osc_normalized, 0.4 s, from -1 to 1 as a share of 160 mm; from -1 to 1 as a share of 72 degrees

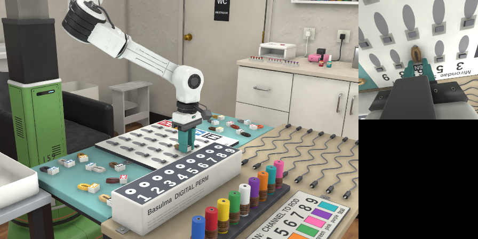R 803 3 29, 0 0 -100, 0 100 0, 24. Base. Camera 1502 -888 494, -60 73 -31, 77 64 2

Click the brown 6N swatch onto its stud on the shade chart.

[-0.004, 0.001, -0.036, 0.000, 0.000, 0.000, 0.99, 0.000, 0.000, 0.000]
